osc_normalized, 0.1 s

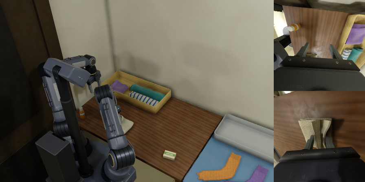R 391 99 39, 0 -38 -92, -3 92 -38, 37. L 456 331 185, 0 -6 -100, 100 0 0, 72. Base. Camera -607 -828 1376, 62 47 -63, 57 -82 -5

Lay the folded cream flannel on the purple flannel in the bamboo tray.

[0.000, 0.027, 0.002, 0.026, 0.000, 0.000, 0.32, 0.000, 0.000, 0.000, 0.000, 0.000, 0.000, -0.31, 0.000, 0.000, 0.000]
